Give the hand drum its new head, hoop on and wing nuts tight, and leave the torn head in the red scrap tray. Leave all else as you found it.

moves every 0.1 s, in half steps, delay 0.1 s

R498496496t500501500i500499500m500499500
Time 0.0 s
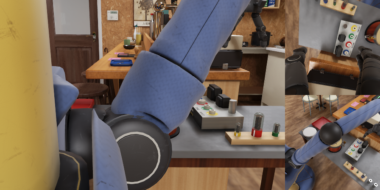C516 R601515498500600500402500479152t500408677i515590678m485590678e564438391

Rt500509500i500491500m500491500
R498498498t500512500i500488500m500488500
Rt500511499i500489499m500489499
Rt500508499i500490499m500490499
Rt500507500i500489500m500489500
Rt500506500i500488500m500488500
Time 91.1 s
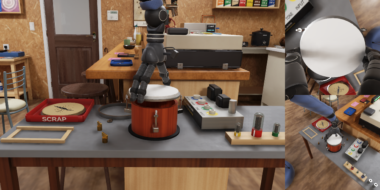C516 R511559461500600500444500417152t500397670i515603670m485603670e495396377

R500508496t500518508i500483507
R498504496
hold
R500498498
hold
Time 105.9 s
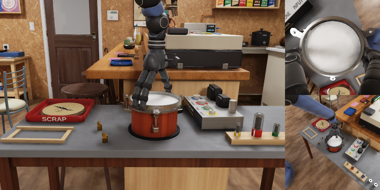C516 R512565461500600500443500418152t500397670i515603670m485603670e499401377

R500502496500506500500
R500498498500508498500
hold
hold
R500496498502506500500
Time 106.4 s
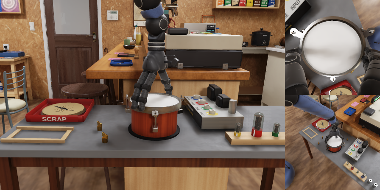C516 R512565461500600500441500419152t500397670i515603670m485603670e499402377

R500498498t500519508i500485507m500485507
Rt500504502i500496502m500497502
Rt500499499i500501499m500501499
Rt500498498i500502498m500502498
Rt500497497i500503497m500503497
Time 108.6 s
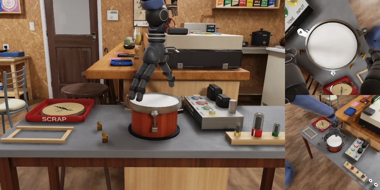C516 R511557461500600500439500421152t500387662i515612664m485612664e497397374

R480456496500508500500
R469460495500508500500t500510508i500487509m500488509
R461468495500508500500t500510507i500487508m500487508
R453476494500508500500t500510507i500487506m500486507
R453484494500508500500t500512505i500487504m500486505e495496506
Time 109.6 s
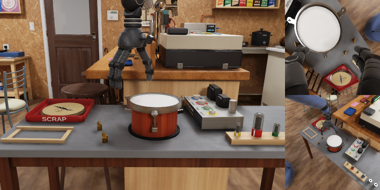C516 R487546459501600501429501430132t500418677i515572678m485573678e494389370

R447496494500506502500t500510500i500488500m500488500
R447498494500506502500t500509500i500488500m500489500
R451500492498506500500t500508500i500488500m500488500
R449502494500506500500t500508499i500488500m500488500
R449508494500506500500t500509499i500488500m500488500
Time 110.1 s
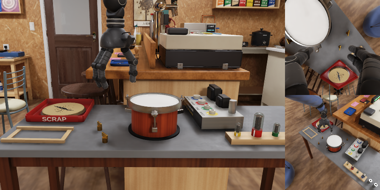C516 R475547459501600500425501434102t500431677i515555678m485557678e494391372

R453516494500508500500t500510500i500488500m500488500
R457524494500508502500t500510500i500488500m500488500
R461530493500508502500t500511500i500488500m500488500e504530528
R468534497500508500500t500510500i500488500m500488500
R474540496500508500500t500510500i500488500m500488500
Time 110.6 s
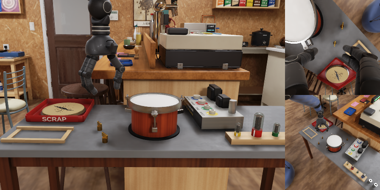C516 R464555458501600500420501440070t500446677i515538678m485539678e494396378

R482544496500508502500t500512500i500489500m500488500
R490546497500506502500t500512500i500495500m500495500
R496548496502506500500t500512500i500496500m500495500
R498548496502506500500t500512500m500497500
R498540498500506500500t500512500i500498500
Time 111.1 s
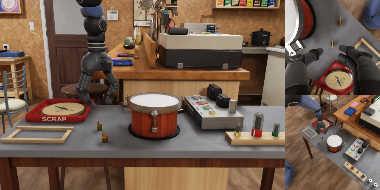C516 R461570458500600500416500446039t500466677i515527678m485527678e498407384

R500534498500504500500t500506498i500494498m500493498
R500524498t500502500i500499500m500499500
R500514496t500504499i500497499m500497499
R500506496t500511497i500493498m500494498
R498502498t500501500i500501500m500501500
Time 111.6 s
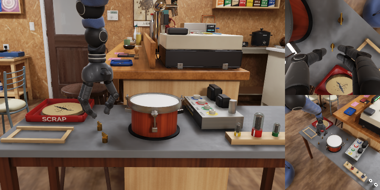C516 R461575458500600500415500447023t500476674i515521676m485521676e499413387

Rt500498501i500504501m500504501
hold
Rt500498501i500503501m500503501
hold
R500500496t500503500i500497500m500496500
R500514496t500504500i500496500m500495500
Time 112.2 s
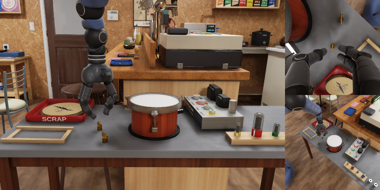C516 R461576458500600500415500447032t500472676i515526678m485526678e499413387

R502532496500498500500t500504500i500495500
R500540496t500504500i500496500m500495500e504536522
R500538498t500504500i500496500m500495500
R500520498t500504500i500496500m500495500
R500504496502498500500t500504500i500496500m500495500
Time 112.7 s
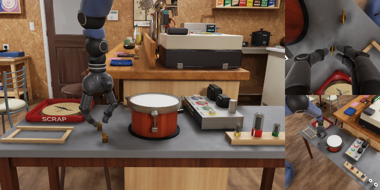C516 R461585458500600500416500446017t500479676i515520678m485518678e500420391

Rt500504500i500496500m500495500
Rt500504500i500496500m500495500
Rt500504500i500496500m500495500
Rt500504500i500495500m500495500
Rt500504500i500495500m500495500
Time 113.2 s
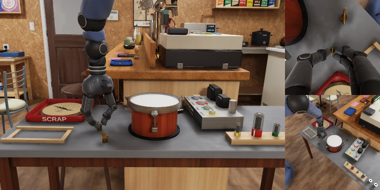C516 R461585457500600500416500445006t500484676i515514678m485512678e500420391

Rt500504500i500495500m500495500
Rt500501500i500499500m500499500
Rt500503498i500498498m500497498
Rt500506497i500496498m500495497
Rt500507497i500495498
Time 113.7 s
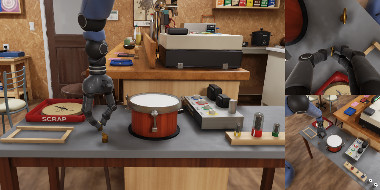C516 R461585457500600500416500445001t500486676i515512678m485509678e500420390

R500492498t500507497i500495498m500495498
R500478498500498500500
R498458498500494500500
R498432496500482500500
R500412496500472500500
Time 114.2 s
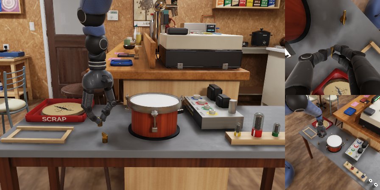C516 R461577458500600500420500440001t500487676i515511678m485509678e499412388

R500402498500470500500
R504402504500468500500
R511412511500466500500e470440478
R520424522498466500500
R529442532498466500500
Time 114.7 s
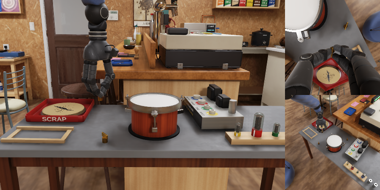C516 R463553460500600500443500418001t500487676i515511678m485509678e491393380

R540460541500468500500
R553476552500468500500
R557490559500468500500
R551504556502472498500
R540512543502476498500
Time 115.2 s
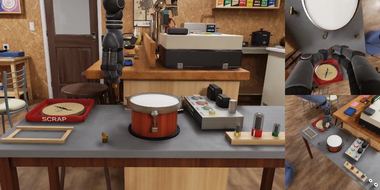C516 R478549476500600500472500404001t500487676i515511678m485509678e486392385

R524512522502482500500
R508512505502488500500
R500510498
R500508498
R500506498
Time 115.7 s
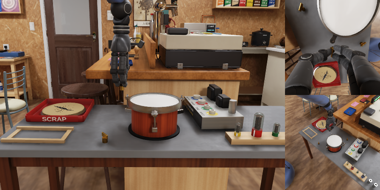C516 R480553478500600500479500402001t500487676i515511678m485509678e486395389

hold
hold
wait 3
R500498496
hold
hold
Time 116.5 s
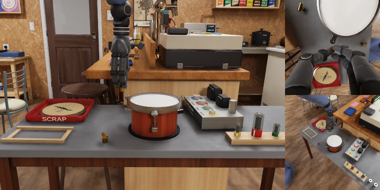C516 R480553478500600500479500402001t500487676i515511678m485509678e486396389

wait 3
R500496496
hold
hold
R513496493e499506506
R525498488500498500500
R523498490
R517498492
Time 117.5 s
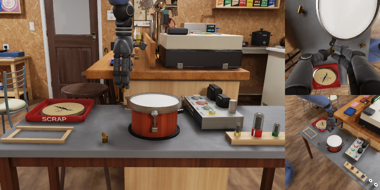C516 R484553477500600500480500402001t500487676i515511678m485509678e486395388

R510500495
R502502496
R500502496
R500502498
R500506498
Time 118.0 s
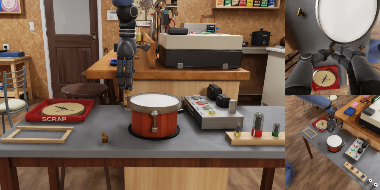C516 R486555476500600500480500402001t500487676i515511678m485509678e487396388

R498508498
R498504498
R500500496
hold
hold
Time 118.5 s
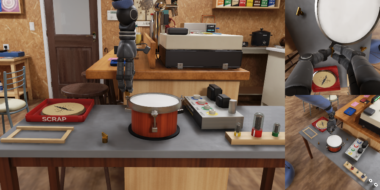C516 R486557476500600500480500402001t500487676i515511678m485509678e487397389

Rt500505498i500496499m500496498
Rt500502500i500499500m500499500
Rt500499500i500501500m500501500
Rt500498500i500502500m500502500
Rt500497500i500503500m500503500
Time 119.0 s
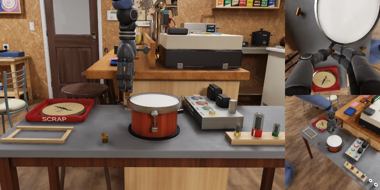C516 R486557476500600500480500402003t500486676i515513678m485510678e487397389

Rt500496500i500504500m500504500
Rt500488500i500512500m500514500
Rt500487500m500514500
Rt500492500i500509500
Rt500497500
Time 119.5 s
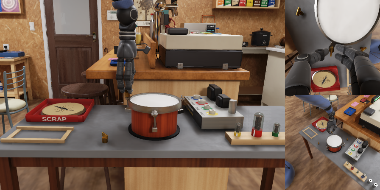C516 R486557476500600500480500402028t500473676i515524678m485523678e487397389

hold
hold
R511494483
R521490466
R516492452
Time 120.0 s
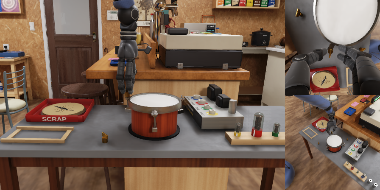C516 R489556472500600500480500402032t500472677i515526678m485526678e488396386

R501496446
R480496454
R461496469t500503500
R451498494
R453500518
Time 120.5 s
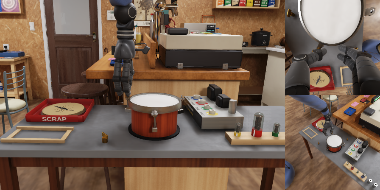C516 R482556465500600500480501402031t500472677i515526678m485526678e489392381

R473500538
R496498549t500499500
R522498544t500497501
R539496531t500495501e498518522
R546496502
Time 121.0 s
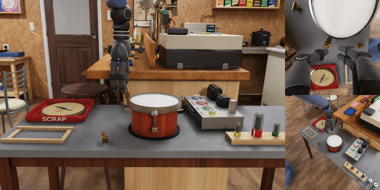C516 R484556476500600500480500402030t500474676i515526678m485526678e487396388

R546496476t500495501
R528496455t500497500
R505496445
R480496452
R461498465t500504499
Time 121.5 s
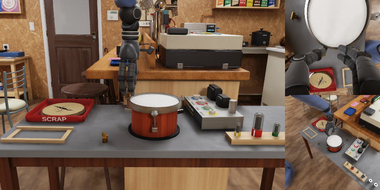C516 R487556466500600501480501402036t500467677i515526678m485526678e489393381

R451498490t500505499
R453498516
R471498539t500503500
R494498549t500500501
R520498544t500497501
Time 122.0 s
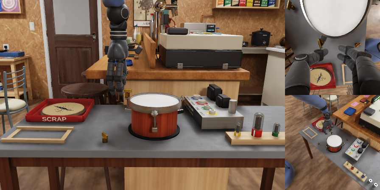C516 R479556471500600500480500402027t500477675i515526678m485526678e487395386

R539498533t500495502
R549496506t500494502
R546496480
R528496457t500497501
R507496445e508488477
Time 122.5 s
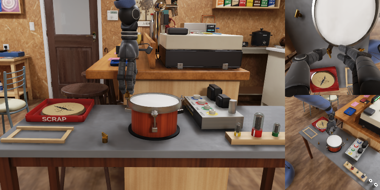C516 R489557470500600500480500402036t500468678i515526678m485526678e489396384

R482496449t500501499e501488486
R463496463t500503499
R453498490t500504498
R453500516t500504499
R469500537t500503499
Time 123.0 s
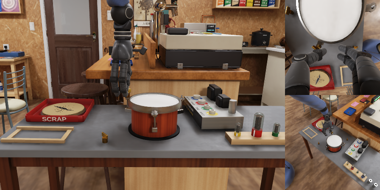C516 R480557466500600500480500402031t500473676i515526678m485526678e488393383

R492498549
R518496545t500498501
R535496531t500496501
R545496506t500495502
R547496482t500495502
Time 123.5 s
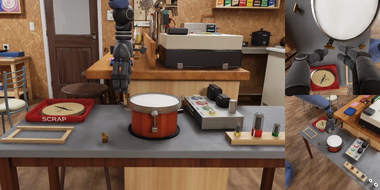C516 R485557475500600500480500402030t500474676i515526678m485526678e488397388

R530496457t500496501
R511498445
R484498449
R463498463t500503499
R451498486t500505499
